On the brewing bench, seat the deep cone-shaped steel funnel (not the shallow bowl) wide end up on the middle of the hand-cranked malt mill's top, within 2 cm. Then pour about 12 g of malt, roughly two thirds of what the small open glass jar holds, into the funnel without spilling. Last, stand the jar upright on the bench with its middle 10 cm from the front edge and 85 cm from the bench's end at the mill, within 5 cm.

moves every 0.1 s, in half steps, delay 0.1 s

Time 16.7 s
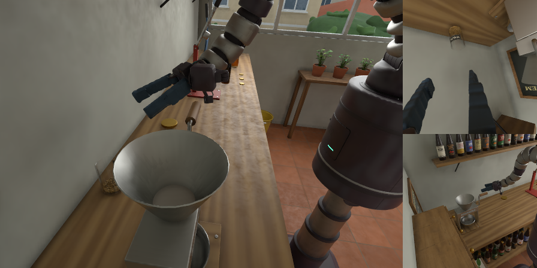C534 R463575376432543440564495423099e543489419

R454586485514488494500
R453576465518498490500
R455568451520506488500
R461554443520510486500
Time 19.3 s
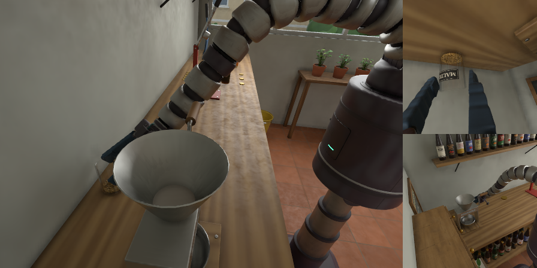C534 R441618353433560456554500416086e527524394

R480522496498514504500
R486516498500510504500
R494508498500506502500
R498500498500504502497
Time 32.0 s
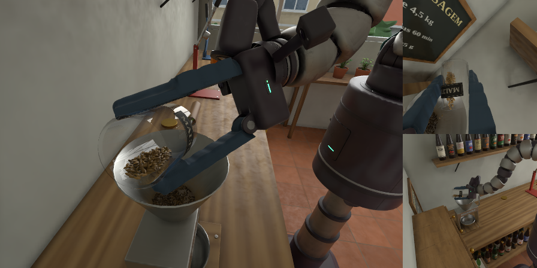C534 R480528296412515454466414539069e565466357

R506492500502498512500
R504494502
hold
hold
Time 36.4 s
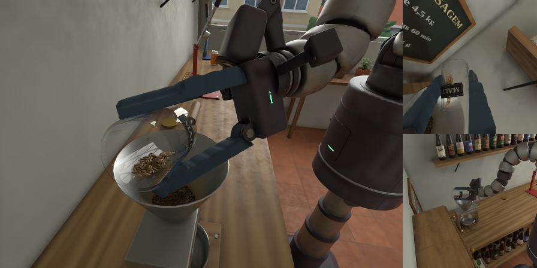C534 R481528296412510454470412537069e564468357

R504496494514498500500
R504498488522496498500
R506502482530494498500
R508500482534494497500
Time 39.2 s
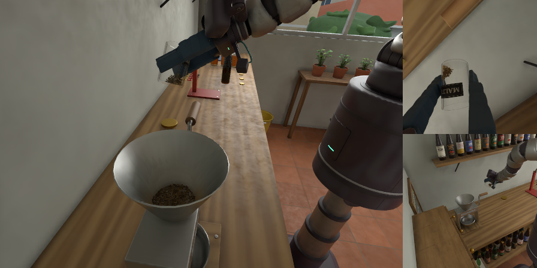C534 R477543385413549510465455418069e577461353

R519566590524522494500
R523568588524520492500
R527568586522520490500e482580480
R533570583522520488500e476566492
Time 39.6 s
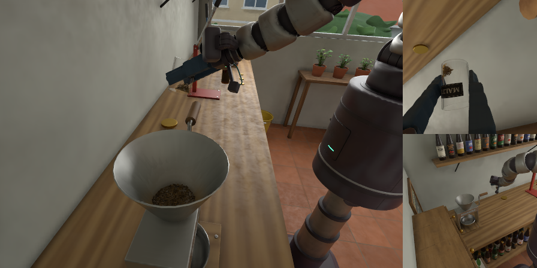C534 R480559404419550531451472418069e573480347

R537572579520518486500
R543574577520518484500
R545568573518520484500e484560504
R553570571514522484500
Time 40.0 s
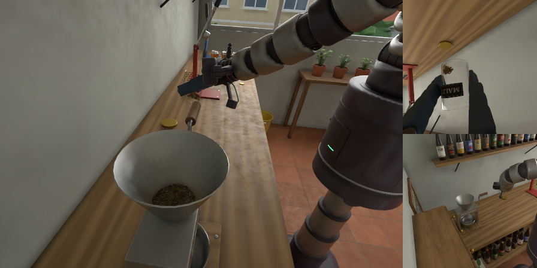C534 R489575421431552550437490423069e570496346

R557570569510522486500
R563568563504524490500e458528527
R569566559498528492500e447510535
R575560557498532494500e447514537
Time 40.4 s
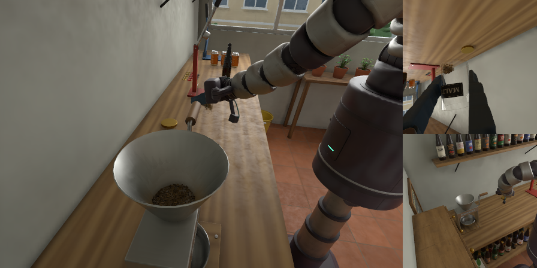C534 R502591436445554564423498436069e562503351

R581558555498532496500
R585554549496532496500
R591552545496532496500
R589546537498530498500
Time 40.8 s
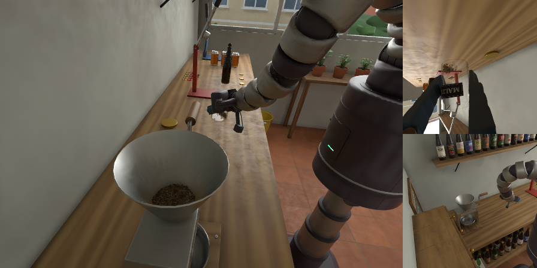C534 R519604447463556574410499456069e554509358

R588546529498530498500
R582542523498528498500
R576538519498526498500
R574538517498524498500
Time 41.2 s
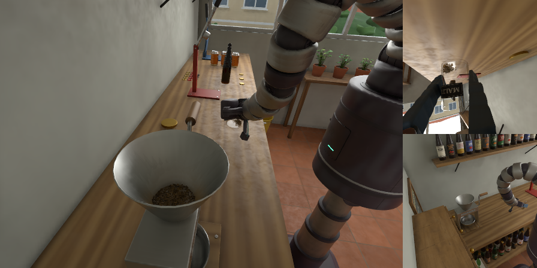C534 R537615452480557579403499476069e548516365

R566534513500522498500
R554524511500518498500
R540516507498512498500
R524506504498506498500
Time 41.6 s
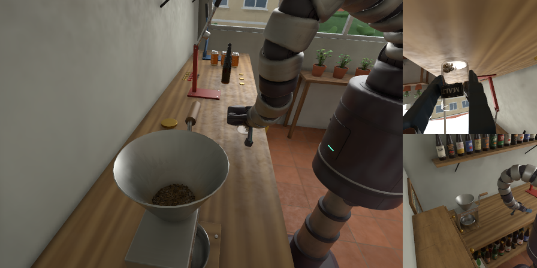C534 R549621455491558581401499489069e546522369

hold
hold
hold
hold
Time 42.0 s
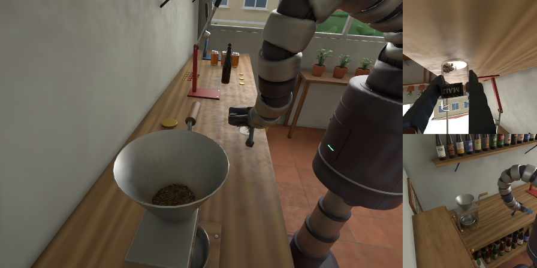C534 R550622455492558581400500490069e546522370

hold
R502498498
hold
R504498498
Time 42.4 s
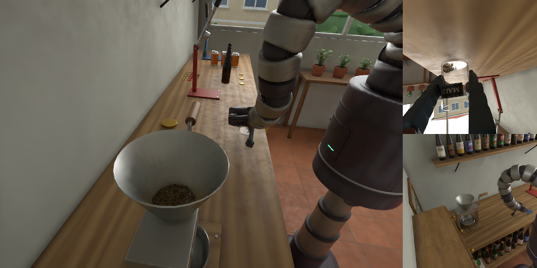C534 R550622455492558581400500490069e545522369

hold
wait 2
R502498500
R502502500
R502504500
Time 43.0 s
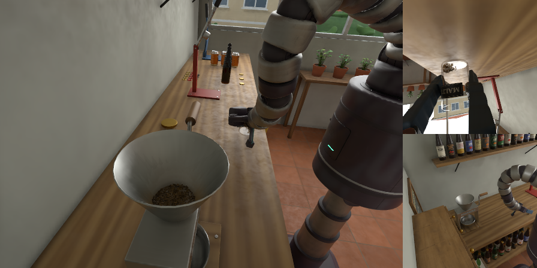C534 R550622455492558581400500490069e545523369

R502504500500500500500
R500504500
R500506500
R502506500500500500500
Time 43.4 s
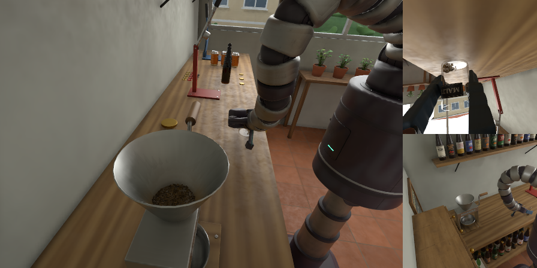C534 R550624455492558581400500491069e545525370

R502496500
hold
hold
hold
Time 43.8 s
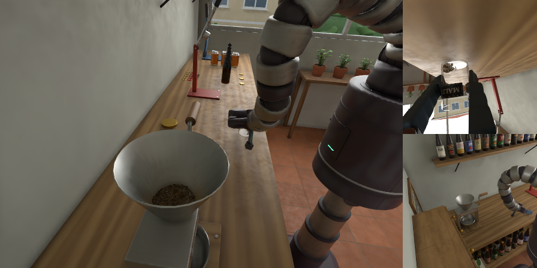C534 R550624455492557581400500491069e545525370

hold
hold
R502498500500500500536
hold
hold
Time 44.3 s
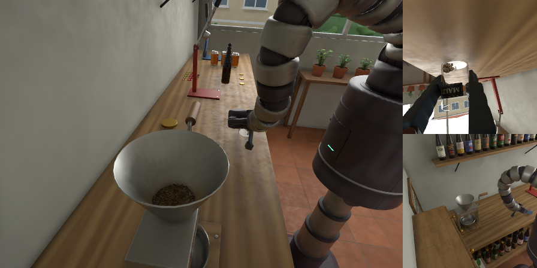C534 R550624455492557581400500490079e545525370

hold
R502496500500500500508
R496488498496500500500
R488474494490500500500
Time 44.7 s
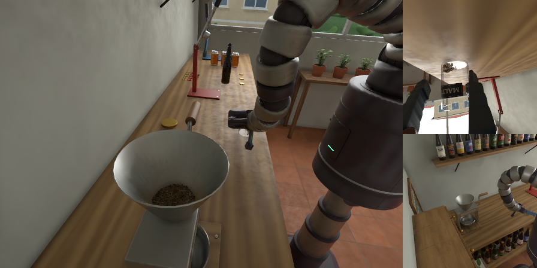C534 R550624455492558581400500491113e545523370

R486454488482500498503
R492432482478500496500
R496418476476502496500
R498414472474502496500
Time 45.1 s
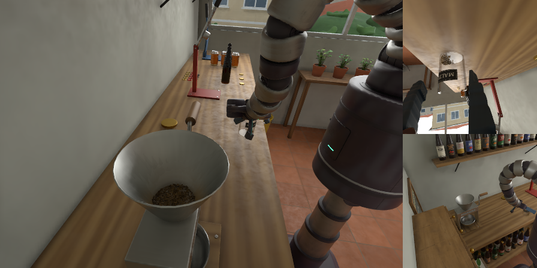C534 R547613451492569572401499490116e548500373

R500416472476502496500
R498420472478500496500
R498428476478500496500
R500448482484502496500
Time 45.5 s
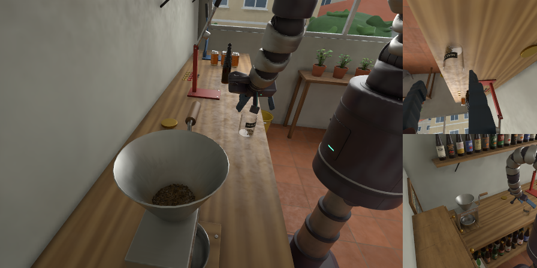C534 R546595445493581559401499490116e557471387

R504466488490502498500
R502482492
hold
hold
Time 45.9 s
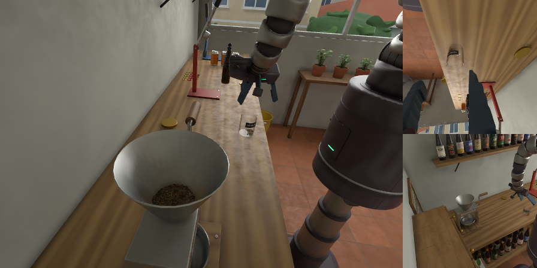C534 R546588442494585553400499490116e560464394

hold
hold
hold
hold
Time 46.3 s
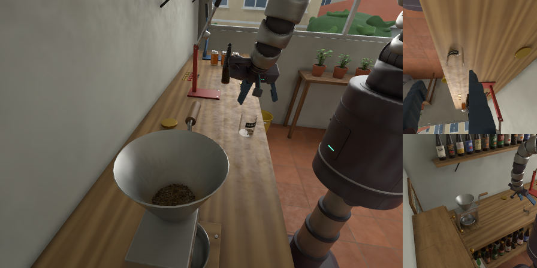C534 R546588443495585553400500491116e560464394

hold
hold
hold
hold
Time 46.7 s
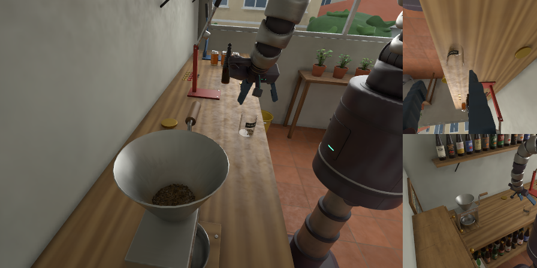C534 R546588443495584553400500491116e560464394

hold
hold
hold
hold
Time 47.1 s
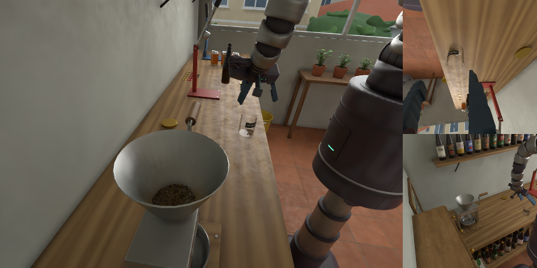C534 R546588443495584553400500491116e560464394

done
